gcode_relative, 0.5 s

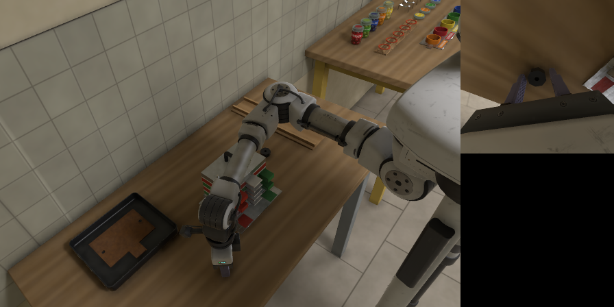R 448 378 21, 0 0 -100, 83 -55 0, 48. Base. Camera 53 582 856, 60 -39 -70, -60 -80 -7

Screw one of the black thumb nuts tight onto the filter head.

G91 G1 X-0.8 Y0.0 Z-2.8 A0.0 B0.0 C0.5 S21.6
